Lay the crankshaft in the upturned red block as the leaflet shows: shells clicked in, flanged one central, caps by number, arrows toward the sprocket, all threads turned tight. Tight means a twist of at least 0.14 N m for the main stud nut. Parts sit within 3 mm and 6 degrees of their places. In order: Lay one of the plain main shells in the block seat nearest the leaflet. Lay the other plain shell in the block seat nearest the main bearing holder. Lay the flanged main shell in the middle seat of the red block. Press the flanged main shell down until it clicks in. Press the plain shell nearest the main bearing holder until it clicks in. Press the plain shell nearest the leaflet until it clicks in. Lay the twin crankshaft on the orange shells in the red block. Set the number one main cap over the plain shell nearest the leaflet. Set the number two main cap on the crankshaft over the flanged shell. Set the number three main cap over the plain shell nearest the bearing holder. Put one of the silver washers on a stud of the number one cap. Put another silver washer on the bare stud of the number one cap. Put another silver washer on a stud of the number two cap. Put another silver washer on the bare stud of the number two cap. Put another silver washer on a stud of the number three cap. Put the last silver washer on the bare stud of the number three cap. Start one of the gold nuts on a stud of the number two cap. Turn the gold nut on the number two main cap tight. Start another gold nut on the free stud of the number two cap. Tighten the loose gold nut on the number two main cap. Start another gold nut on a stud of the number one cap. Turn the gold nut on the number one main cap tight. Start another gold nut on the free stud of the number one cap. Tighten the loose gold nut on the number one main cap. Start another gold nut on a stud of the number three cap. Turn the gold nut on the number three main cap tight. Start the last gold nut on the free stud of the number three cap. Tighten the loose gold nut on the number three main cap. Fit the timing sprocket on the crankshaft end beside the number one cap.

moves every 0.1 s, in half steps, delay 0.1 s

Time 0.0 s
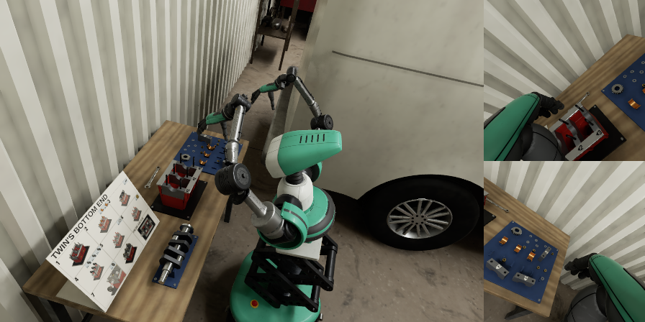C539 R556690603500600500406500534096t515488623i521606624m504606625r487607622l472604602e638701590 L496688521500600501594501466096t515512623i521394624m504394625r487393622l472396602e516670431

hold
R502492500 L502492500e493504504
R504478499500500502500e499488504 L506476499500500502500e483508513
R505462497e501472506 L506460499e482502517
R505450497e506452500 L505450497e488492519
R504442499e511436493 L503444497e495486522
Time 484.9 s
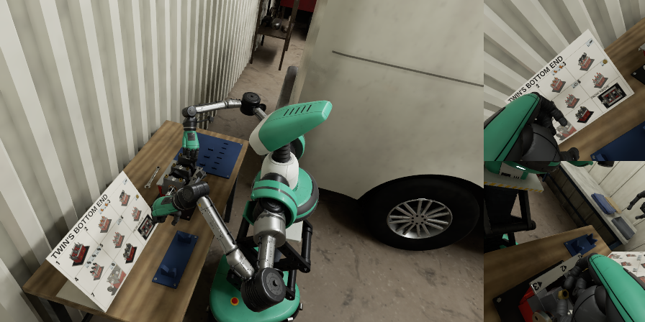C539 R474732528499600500526501403008t517530607i518564608m506543574r490540566l478539560e534685589 L464707413499600500597500476022t515479624i515428625m506457574r490460566l479461560e541692350

R503504496501390497500e433500432
R501502497501432497500
R502500499502476499500
hold
R501500502502500499500
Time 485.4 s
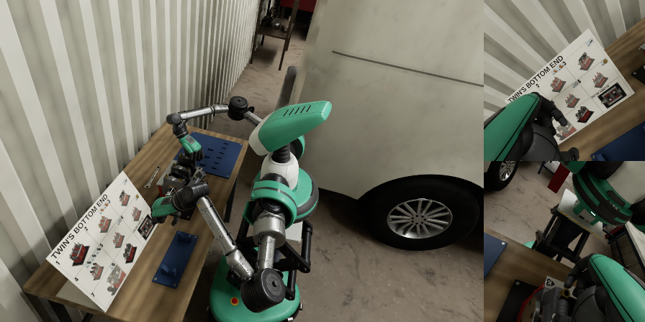C539 R474733527500600499590500456008t517530607i518564608m506543574r490540566l478539560e521685576 L464708412500600500597500476022t515479624i515428625m506457574r490460566l479461560e541693350

hold
hold
hold
hold
R503498501500502500500t500505500i500495500
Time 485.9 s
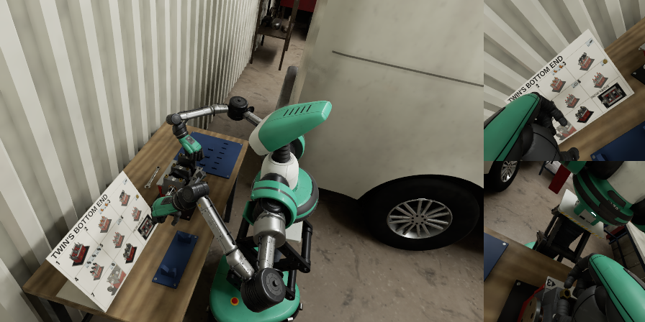C539 R474733527500600500590500457008t517530607i518564608m506543574r490540566l478539560e521685576 L464708413500600500597500476022t515479624i515428625m506457574r490460566l479461560e541693350

R503496501500504500500
R501498502500508500500i501495500
R500500500500518500500t501498500i501495500
R500500500500548500500i500499500
R500500500501580502500t501505497i501494497m500500499r500500499l501500499e547500548
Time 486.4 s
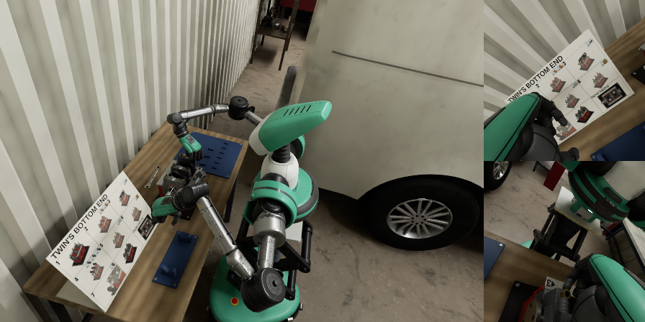C539 R474733527500600500588500452003t517533607i518559608m506543574r490540566l478539560e522685577 L464708413500600500597500476022t515479624i515428625m506457574r490460566l479461560e541693350

R499498503499600503500t501512493i502489492m500500497r500500497l501500497e566492560
R497498504498612501500t502517491i503485490
R499498503498618501500m500500497r500500497l501500497e591492561
R500496504499618503500t502515492i503485491m500500497r500500497l501500497
R500496504499610503500m500500497
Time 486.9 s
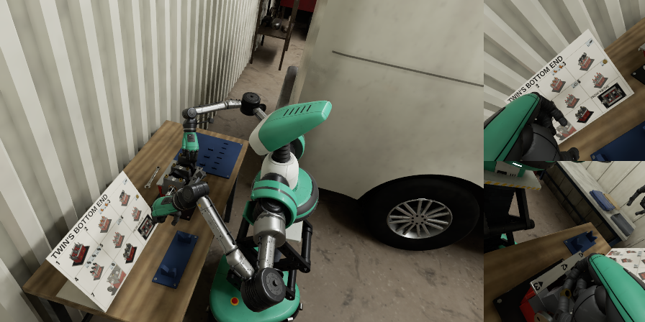C539 R474734528500600501512501401000t518535605i519557607m506543571r490540563l479539557e539684592 L464708413500600500597500476022t515479624i515428625m506457574r490460566l479461560e541693350

R500496504498602501500m500500497r500500497l500500498e569480525
R501496502498596501500m500500497r500500497l500500498 Le500500500
R501496502499592503500e538470506
R501498502499588503500i503484490m500500497r499501498l500501498
R501496502501586502500
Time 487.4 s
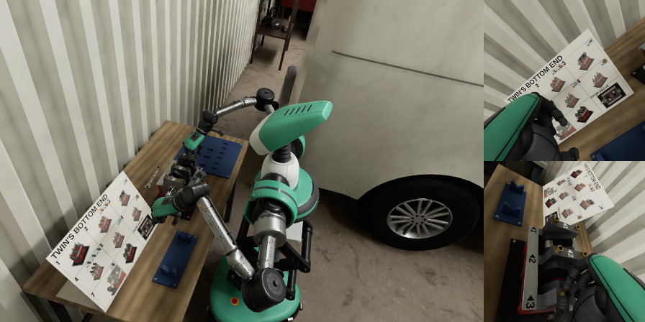C539 R474734528500600501432501427000t517535606i519557607m506543566r491540559l479539553e555679598 L464708413500600500597500476022t515479624i515428625m506457574r490460566l479461560e541693349

R504496503501588502500e485488492
R504498503501592502500m500501498r500501499l500501499
R503498501502600499500
R503496501502608499500
R503498501501614502500m500501500r500502499l500501499e411458434
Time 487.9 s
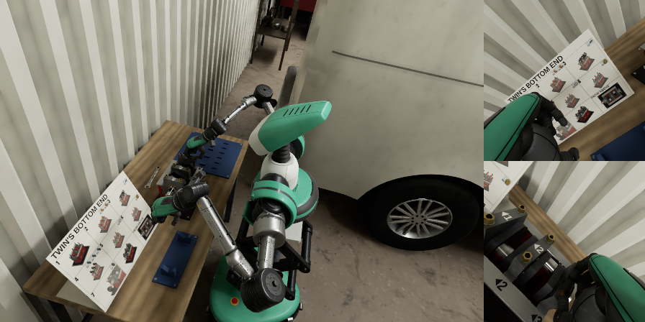C539 R474733529500600501401500513000t518535606i519557608m506544563r490541557l478541551e549673594 L464707413500600500597500476022t515479624i515428625m506457574r490460566l479461560e541693350

R503498501501616502500
R503496501502618499500e416476420
R503498501502618499500e429472414
R504498498502618499500e448456409
R504496498500606500500e467452416
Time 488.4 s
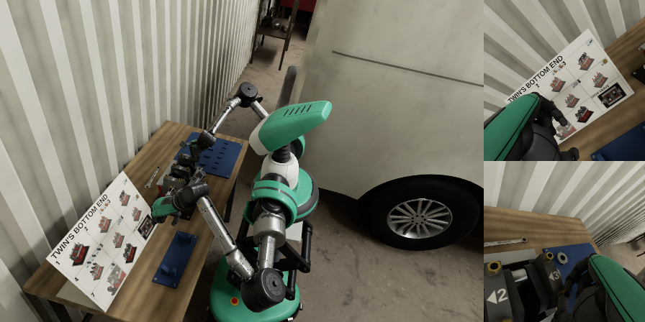C539 R475734528500600500466500594001t518534606i519556607m506545563r490543556l478542550e527665574 L464708413500600500597500476022t515479624i515428625m506457574r490460566l479461560e541693350

R503496501500564500500
Re499486483
hold
hold
R501496502t501511494i502489493
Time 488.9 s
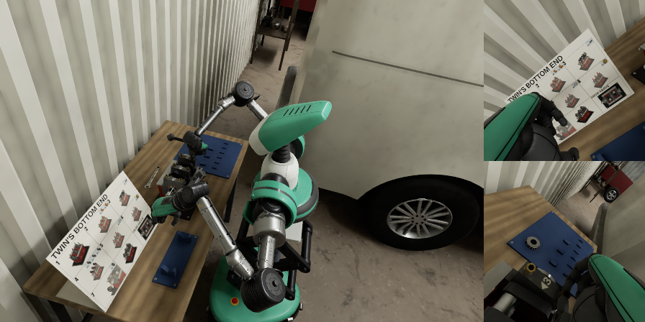C539 R475734528500600500516500599001t518534606i519556608m506545563r490543556l478542550e522658562 L464708413500600500597500476022t515479624i515428625m506457574r490460566l479461560e541693349

R501498502500496500500t500503498i500497498
R501498502500490500500t500499500i499500500
R499496503498480501500t500498500i496501500
R499496503498452501500t500498500i499501500
R499494503500420500500t500498500i499502499
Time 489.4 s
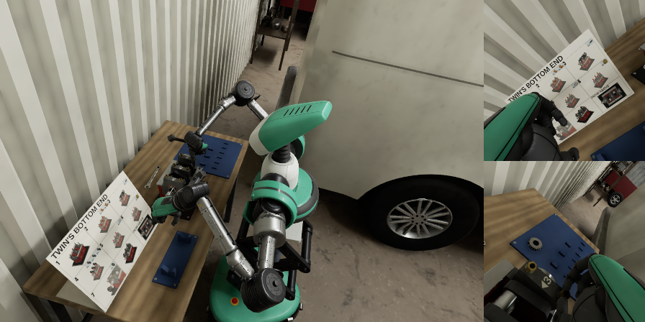C539 R475733528501600501511499599003t518533607i519558608m506545563r490543556l478542550e523657563 L464708412500600500597500476022t515479624i515428625m506457574r490460566l479461560e541693349

R501492502500398500500t500496500i499504499e552492558
R501492502498388501500t500496500e567500572
R498496501498384501500t500498499i500502500e579514582
R498498501500382500500t500501499i500502500m500499505r500498504l500499503
R500500500500384500500t500503500m500499506r500499504e585548582
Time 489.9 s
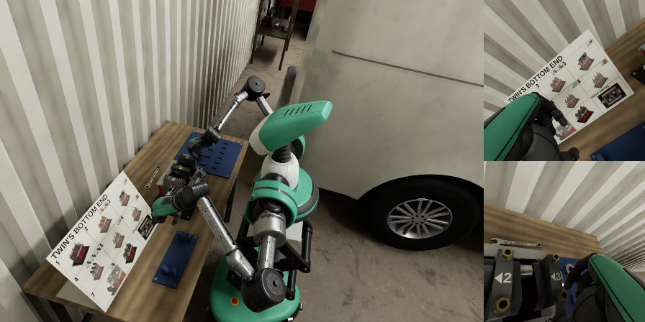C539 R474732528500600500425500567011t518528607i518562608m506545563r490543556l478542550e538657580 L464708413500600500597500476022t515479624i515428625m506457574r490460566l479461560e541693350

R500500500498388501500m500500506r500498507l501498506
R497498499498396501500m500500506l501499503e564550552
R497498499498406501500m500499505r500500504l500500502
R497500499498412501500r500500502l500500502
R497500499496414502500m500500502r500500502e508546516
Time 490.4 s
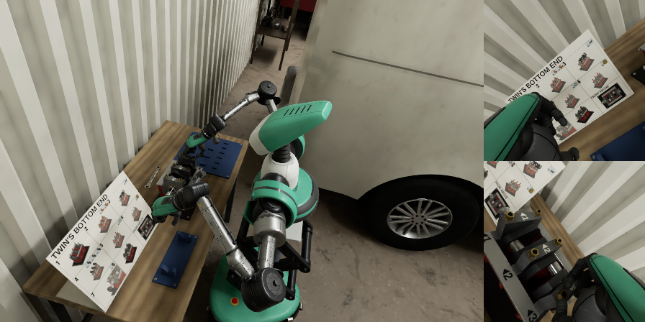C539 R474732529500600502402501481008t518530607i518563608m506544571r490541563l479540556e555670595 L464707413499600500597500476022t515479624i515428625m506457574r490460566l479461560e541693350

R497500499496416502500e493556514
R497500499497414499500r500500502l500500502
R500500500499408498500
R501500497499402498500
R500500496497394499500l501499501
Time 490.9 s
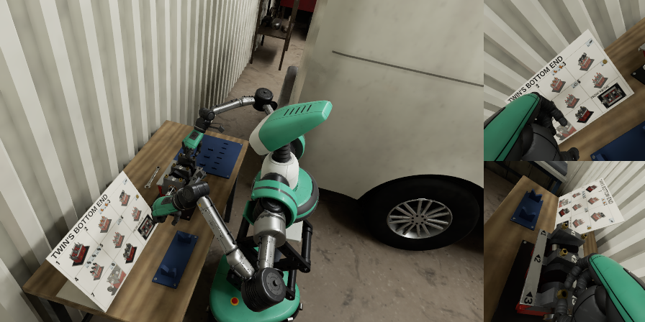C539 R474732528499600502455501411008t518531607i518563608m506544574r490541566l478540559e551680597 L464707413500600500597500476022t515479624i515428625m506457574r490460566l479461560e541693350

R500500496497386499500
R501504497499382498500e410510445
R501506497501382497500
R503506496501382497500e418500428
R503506496502390499500
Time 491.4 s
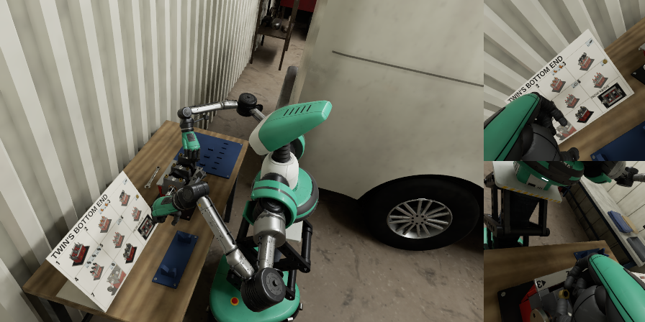C539 R474733528499600499556500417008t518531607i518563608m506544574r490541566l479539560e530685585 L464708413500600500597500476022t515479624i515428625m506457574r490460566l479461560e541693350

R502504499502432499500
hold
R501500502502496499500
hold
hold
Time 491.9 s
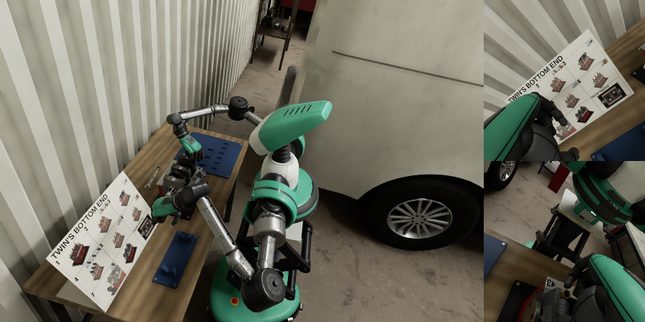C539 R474733527500600499590500456008t518531607i518563608m506544574r490541566l479539560e521685576 L464708413500600500597500476022t515479624i515428625m506457574r490460566l479461560e541693349

hold
hold
R500498500500502500500t499505500i500495500
R500498500500506500500
R500498500500510500500t500504500
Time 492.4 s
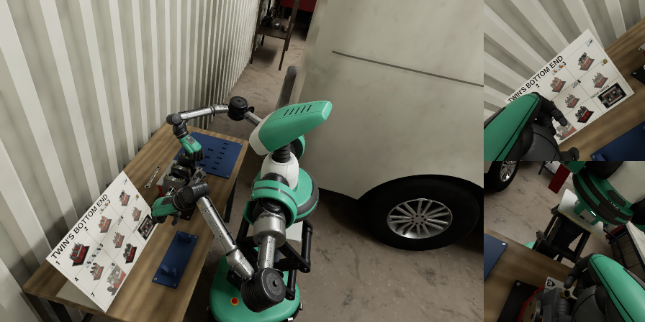C539 R474733527500600499590500456006t518532607i518563608m506544574r490541566l479539560e521685576 L464708413500600500597500476022t515479624i515428625m506457574r490460566l479461560e541693349

R502500499500518500500t500498499i500495500
R500500500500546500500t501501498i501497498r500500499e526496527
R501500502501578502500t501508495i502492495m500500498r500500497l500500498
R499500503501600502500t502515492i503488492m500500497e566494560
R499498503500612500500t502516492i503486491m500500497r500500497l501500497
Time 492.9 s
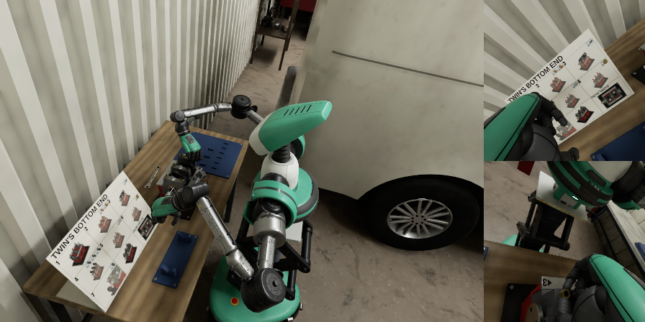C539 R474733527500600500575500433003t517533606i518558608m506544574r490541566l479539560e526685582 L464708412500600500597500476022t515479624i515428625m506457574r490460566l479461560e541693349

R500496504498618501500t502516492i501485492m500500497r500500497l501501497
R502496504499618503500t503516492m500500497e591488552
R501496502499610503500m500500497r500500497l500500498
R501498502498602501500i502485491m500500497r500500497l500500498e569478525
R501498502498596501500
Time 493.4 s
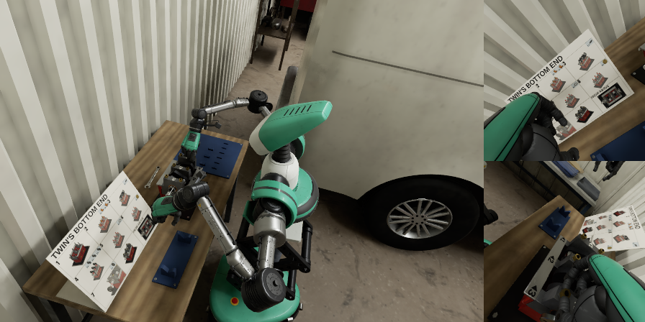C539 R473734528500600502470502405000t516535606i520557608m506544568r490541561l479539555e548682596 L464707413500600500597500476022t515479624i515428625m506457574r490460566l479461560e541693350

R501498502499590503500t504515491m500500497r500501497l500501498
R501498502499584503500e522474501
R503498501501584502500m500500497l500501498e505480497
R503498501503586501500m500501498r499501498
R503498501501590502500
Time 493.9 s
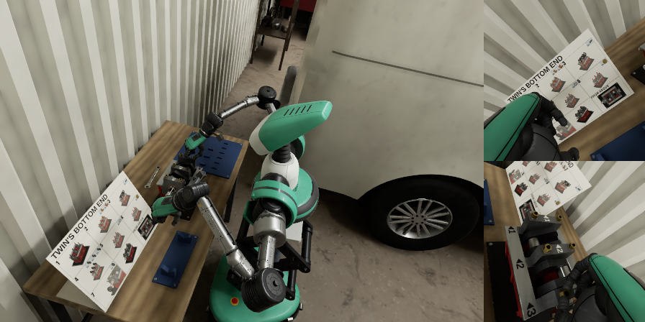C539 R474734528500600501409500459000t517535606i518557608m506544564r491541558l479540552e556677598 L464708413500600500597500476022t515479624i515428625m506457574r490460566l479461560e541693350

R503498501501598502500
R502498499502608499500r500501499l500501499
R502498499502614499500e408456433
R502498499502616499500
R502498499504618498500e413474419
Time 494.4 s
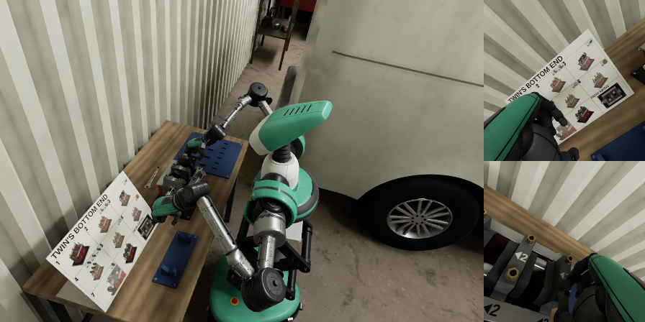C539 R474734528500600499414500551001t518535606i518557608m506545563r490543556l478542551e540669588 L464707413500600500597500476022t515479624i515428625m506457574r490460566l479461560e541693350

R502498499504618498500e425476416
R502498499504618498500e443460407
R502498499502610499500e461460417
R500496500502570499500
hold
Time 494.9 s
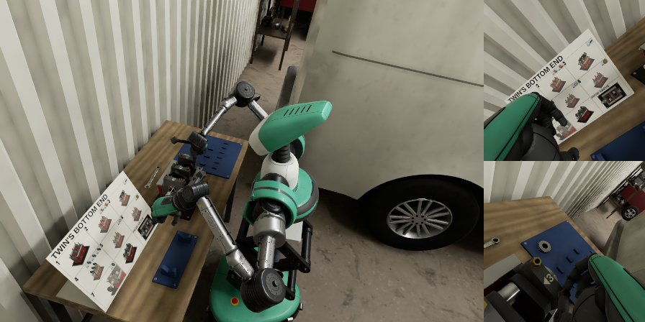C539 R475734528499600500505500600001t518535606i519557608m506545563r490543556l478542551e523660566 L464708412500600500597500476022t515479624i515428625m506457574r490460566l479461560e541693350

R501496502499504498500
hold
Rt502512494i502489493
R501498502499498498500t501504498i501496498
R498498501499496498500t500499500i500501500
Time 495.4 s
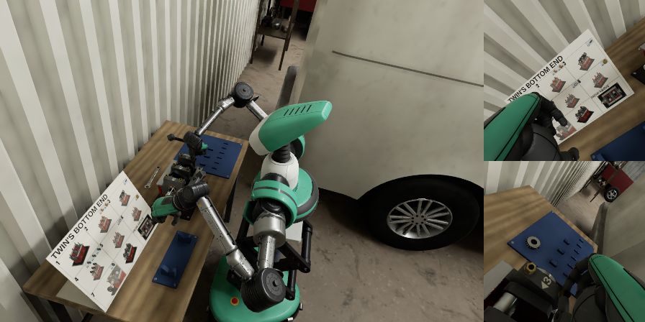C539 R475734527500600500516500599001t517535606i518557608m506545563r490543556l478542551e522660564 L464708413500600500597500476022t515479624i515428625m506457574r490460566l479461560e541693349

R500498500500490500500t500499500
R501498502500482500500t500498500i500501500
R499496503500452500500t500498499i500502499e521486517
R499494503500420500500t500496500i500503499
R501492502500400500500t500496500
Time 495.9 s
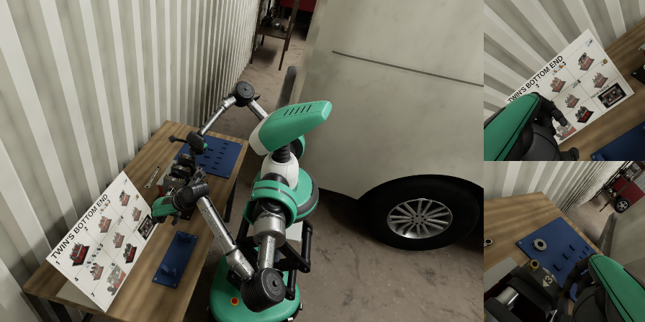C539 R475733528500600500496500600005t517532606i518559608m506545563r490543556l478542551e524659566 L464708413500600500597500476022t515479624i515428625m506457574r490460566l479461560e541693350

R501492502500388500500e565502571
R498496501500384500500t500501500i499502501m500499504r500499504l500499503e577510579
R498498501500384500500m500498507r500499503
R498500501500384500500m500498508r500498507l501498506e586546579
R498500501498388501500i500501500m500500506r500499504l500499503
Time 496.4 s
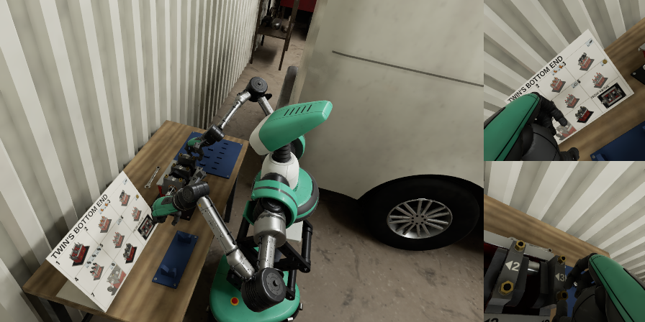C539 R474732528500600501418500558009t517529606i518562608m506544565r490542558l478541552e542661585 L464707413500600500597500476022t515479624i515428625m506457574r490460566l479461560e541693350

R500500500498398501500m500501504
R500500500498408501500m500500502r500500502l500500502e546540531
R497500499497412499500m500500502r500500502
R495498498497414499500r500500502
R497498499497416499500r500500502l501500502e490550511
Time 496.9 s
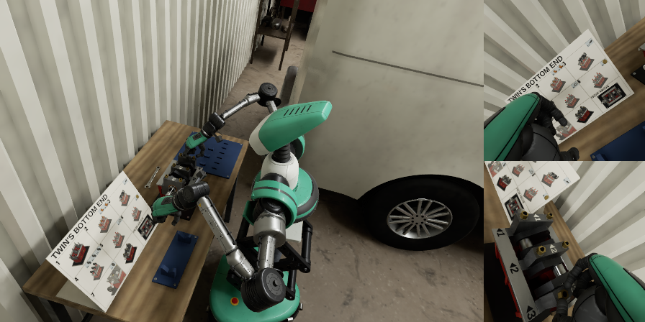C539 R474732528500600502410501457008t517530606i518564608m506543573r490541564l478540557e556672597 L464707413500600500597500476022t515479624i515428625m506457574r490460566l479461560e541693350

R500500500497414499500
R500502500497410499500
R498500496499404498500r500500501
R498500496499394498500e428512470
R500500496499386498500
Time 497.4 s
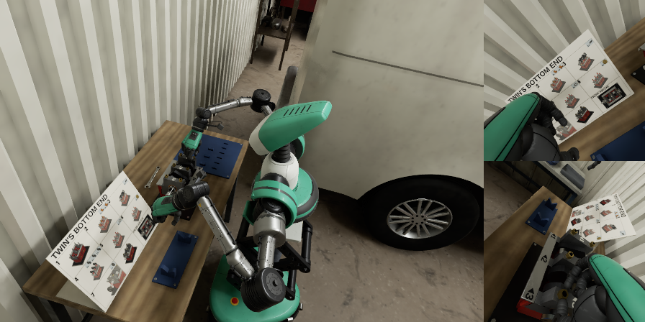C539 R473732528499600502472501404008t517530606i518564608m506543574r490541566l479540559e548682596 L464707413499600500597500476022t515479624i515428625m506457574r490460566l479461560e541693350

R502502495499382498500e409504443
R503508496500382496500
R501506497501382497500e418502428
R503506496501390497500
R504502498501432497500
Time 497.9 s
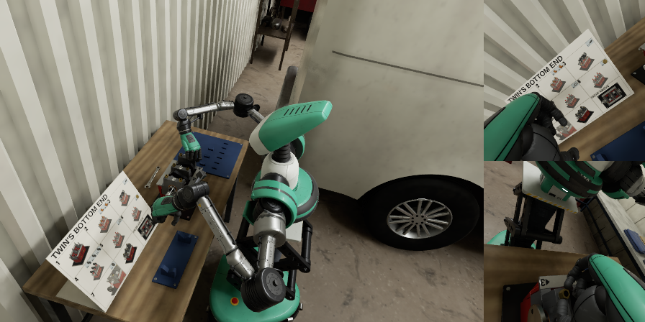C539 R474733527498600499564501424008t517530606i518564608m506543574r490541566l479540559e526684581 L464708413500600500597500476022t515479624i515428625m506457574r490460566l479461560e541692350

R502500499501476497500
R501500502502496499500
hold
Rt500503500i500497500
R500500500502502499500t500505500i501495500
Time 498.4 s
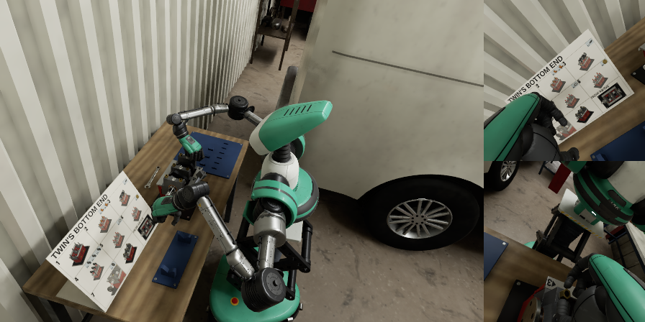C539 R474734527500600499590500456008t517530606i518564608m506543574r490541566l479540559e521684576 L464707413500600500597500476022t515479624i515428625m506457574r490460566l479461560e541692350

R503500501502504499500i501495500
R503500501503508501500i501494500
R501500502501518502500t500497500i500494500
R501500502500548500500t500501498i500497497e524496526
R499500503500580500500t502508495i502491494m500500497r500500497l500500498
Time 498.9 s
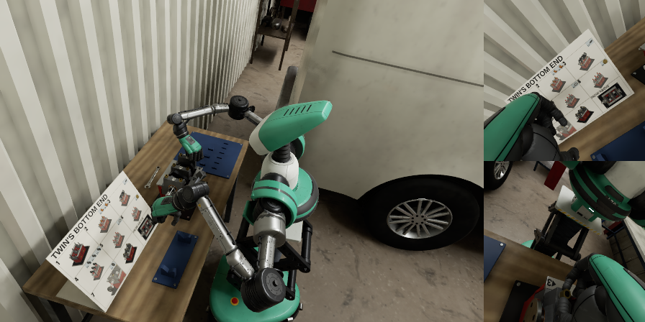C539 R474734527499600500586501450002t517533607i518558609m506543574r490541566l479540559e522684577 L464708413500600500597500476022t515479624i515428625m506457574r490460566l479461560e541692350

R497500504498602501500t502516492i503487491
R497498504498612501500t503515492i503487491m500500497r500500497l501500497e582498565
R497498504499618503500t502516492i502485491m500500497r500500497
R498498505499618503500i503485491m500500497r500500497l501500498e594486553
R500496504498610501500m500500497r500500497l500500498
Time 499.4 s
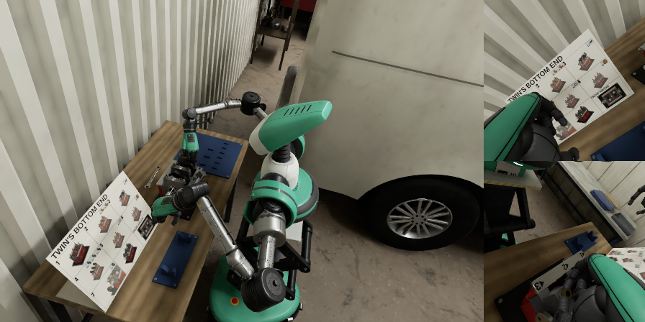C539 R474734528500600502512502401000t518535605i519557607m506543570r490540563l479540556e539684592 L464707413500600500597500476022t515479624i515428625m506457574r490460566l479461560e541693350

R500498504498602501500m500500497r500500497l500500498
R500498504499596503500e553478515
R500496504499590503500m500500497r500501497l500501498
R500498504499586503500
R500498504499586503500
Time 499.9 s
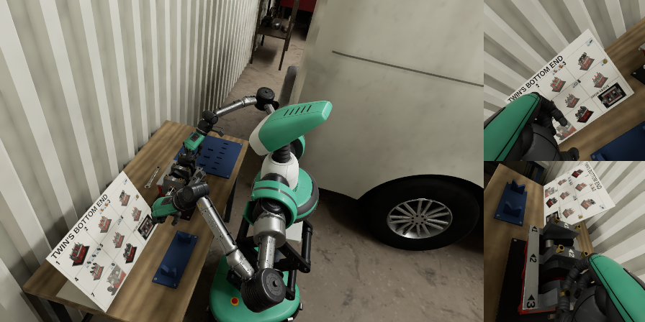C539 R474734528501600501426501432000t517536605i519557607m506543566r490541559l479540554e555678598 L464708412500600500597500476022t515479624i515428625m506457574r490460566l479461560e541693349

R502498504501586502500t503515492m500501498r499501499l500501498
R502498504501590502500
R502498504500600500500
R502498504500608500500m500501499r500501499
R502498504501614502500e413454433
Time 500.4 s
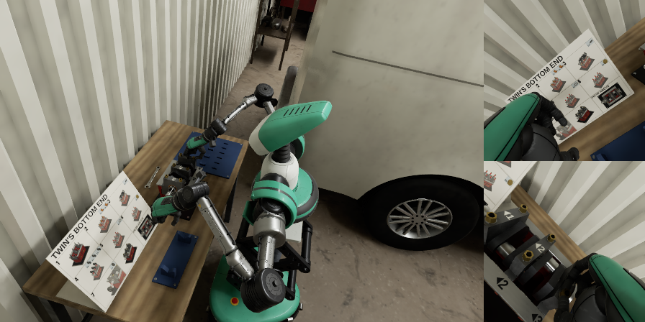C539 R474734529500600500401500511000t518536606i519557607m506544563r490542557l478541551e550672594 L464708412500600500597500476022t515479624i515428625m506457574r490460566l479461560e541693350

R504498503503616501500
R504498503502618499500e415474418
R503498501500618500500
R503498501500618500500e444474418
R504498503499610498500e464454415
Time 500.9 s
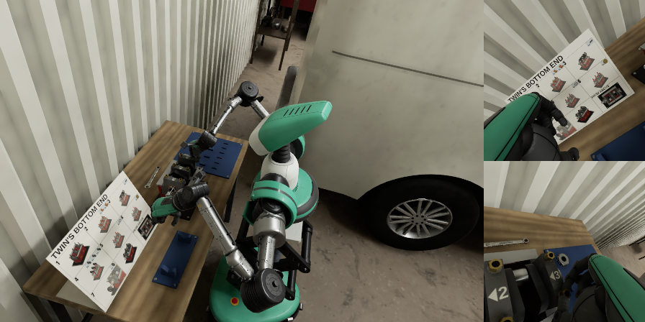C539 R475734528499600500454499589001t518535606i519557608m506545563r490543556l478541551e527664575 L464708412500600500597500476022t515479624i515428625m506457574r490460566l479461560e541693350

R504496503500570500500
hold
hold
hold
R503498501500500500500
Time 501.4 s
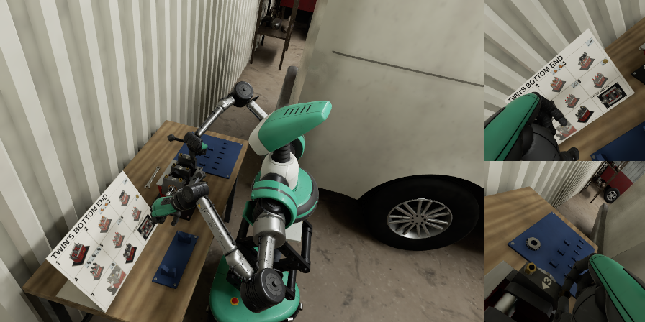C539 R475734528499600501515499599001t517535606i519556608m506545563r490543556l478541551e522659563 L464708413500600500597500476022t515479624i515428625m506457574r490460566l479461560e541693349

hold
hold
hold
R503498501500500500500
hold
hold
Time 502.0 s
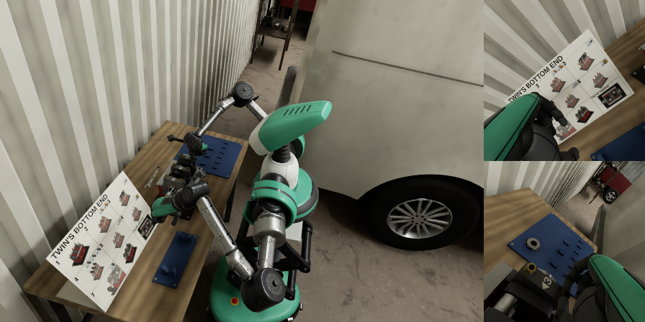C539 R475734528499600502516498599001t517535606i519556608m506545563r490543556l478541551e522659563 L464708413500600500597500476022t515479624i515428625m506457574r490460566l479461560e541693350

hold
Ri502486491
R501498502497498499500t501508496i501493496
R501498502496494497500t500499500i500499500
R501498502496490497500i500501500
R501498502497482499500t500498500i500501500
R499496503497454499500t500498500i500502499
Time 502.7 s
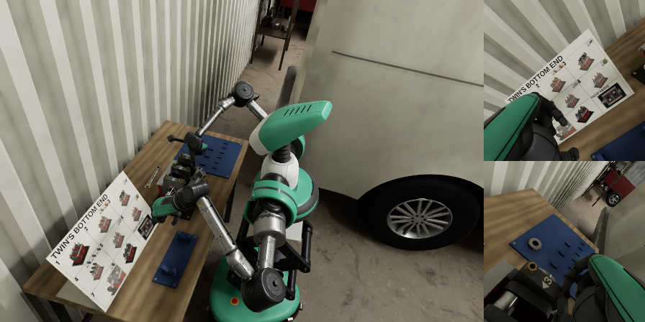C539 R475734528500600501510499599003t518533607i519558609m506545563r490543556l478541551e522659563 L464708413500600500597500476022t515479624i515428625m506457574r490460566l479461560e541693350

R500494504497422499500t500497499i500503499
R502494504500398500500t500496500i500504499e554488558
R501492502500386500500t500497499i500502500
R500494500500384500500e578512580
R498500501498384501500t500501500i499502500m500499504r500500503l500500502
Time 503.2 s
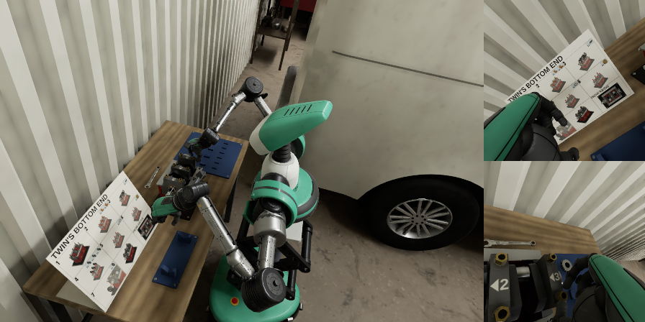C539 R474732528500600501433500574010t518528606i519562608m506545563r490543556l478541551e533657576 L464707413500600500597500476022t515479624i515428625m506457574r490460566l479461560e542692349

R497500499498384501500t500503500m500498507r500499504l500499503e587548581
R498500501500386500500m500499508r500498507l501498506
R499498498498396501500m500500506l500499503e564546547
R499498498498408501500m500500505r500500504
R497498499498412501500r500500502l500500502
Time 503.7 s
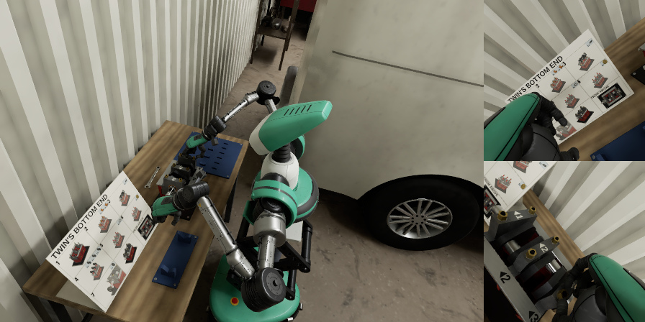C539 R474732529500600502402500481008t518531606i518564608m506544571r490540563l478540556e553668594 L464707413500600500597500476022t515479624i515428625m506457574r490460566l479461560e541693350

R497500499497414499500r500500502e511544519
R497500499497416499500e489548510
R497500499497414499500r500500501l500500502
R497500499497408499500
R499498498497402499500
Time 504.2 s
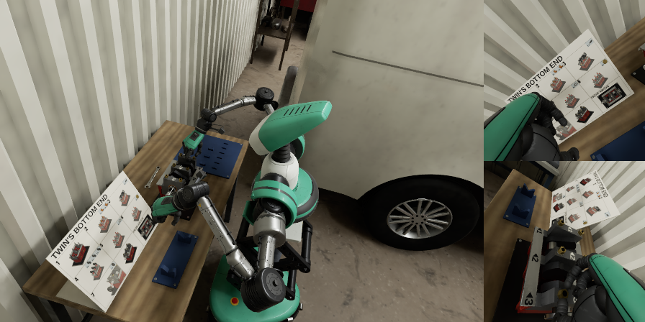C539 R474733528499600502440501420007t518531606i518564608m506543574r490541565l478540558e554679598 L464708413500600500597500476022t515479624i515428625m506457574r490460566l479461560e541693349

R500498496499394498500l501499501e428514470
R500500496499386498500
R500502496499384498500e406506442
R503508496501382497500
R503506496501382497500e421502431
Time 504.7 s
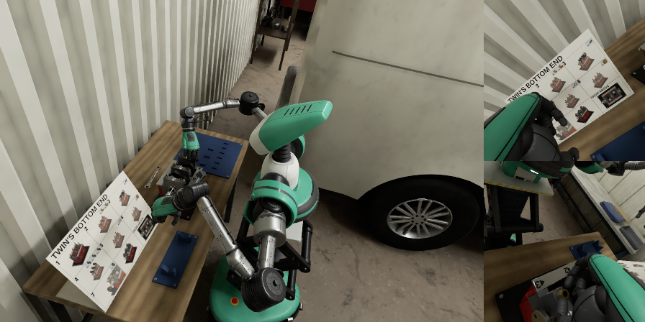C539 R474733528498600500546501411007t518531606i518564608m506543574r490541566l479539560e535683589 L464708413500600500597500476022t515479624i515428625m506457574r490460566l479461560e542692349

R502506499501390497500
R502502499501432497500
hold
R501500502502496499500
hold
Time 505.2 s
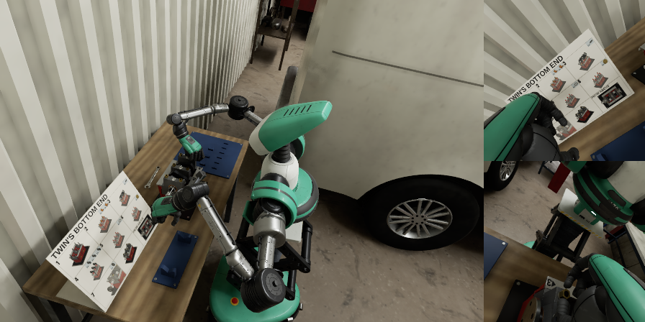C539 R474734527499600499590500456007t518531606i518564608m506543574r490541566l479539560e521684576 L464708413500600500597500476022t515479624i515428625m506457574r490460566l479461560e541693349

R500500500
hold
hold
R502500499500502500500t500505500i500495500
R502498499500504500500
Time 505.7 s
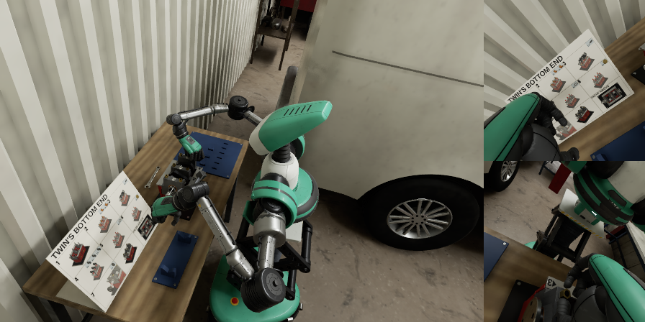C539 R474734527500600499590500456007t518531606i518564608m506543574r490541566l479539560e521684576 L464708413500600500597500476022t515479624i515428625m506457574r490460566l479461560e541693350

R502498499500508500500i500495500
R502498499500518500500t500498500i500495500
R500500500500548500500i500499500e526494527
R500500500501580502500t501505497i501495497m500500499r500500499l500501499
R499500503501602502500t501513493i502490493m500500497r500500497l500500497
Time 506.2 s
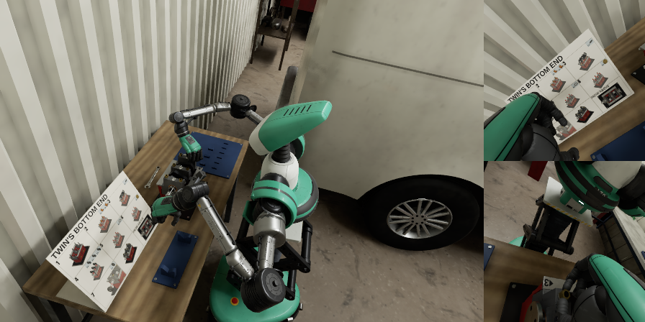C539 R474734527500600500575500434004t517532606i518558608m506543574r490541566l479539560e524684579 L464708412500600500597500476022t515479624i515428625m506457574r490460566l479461560e541693350

R497498504498612501500t502517491i503486490l501500497e578496563
R499496503498616501500t502515492i503486491m500500497r500500497l501500497
R499496503499618503500t502515493i503485492m500500497r500500497l501501497e591486552
R501496502499612503500m500500497
R501496502499602503500m500500497r500500497l500500498
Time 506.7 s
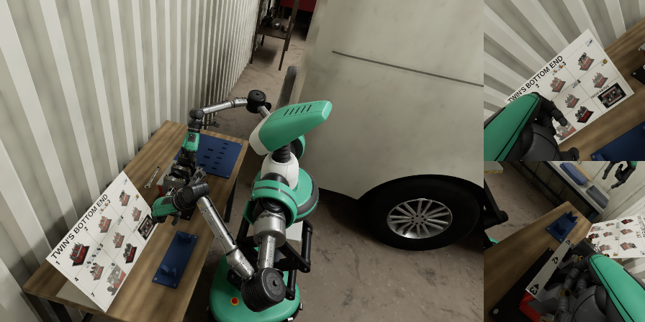C539 R474734528500600502479502402000t517535605i519557607m507543569r490540561l479540555e544682594 L464708413500600500597500476022t515479624i515428625m506457574r490460566l479461560e541693350

R501496502499594503500t503515492m500500497l500500498e551478514
R501496502499588503500m500500497r500501497l500500498
R501496502499586503500
R503496501499586503500m500501497l500501498
R503496501501586502500r499501498e483494492
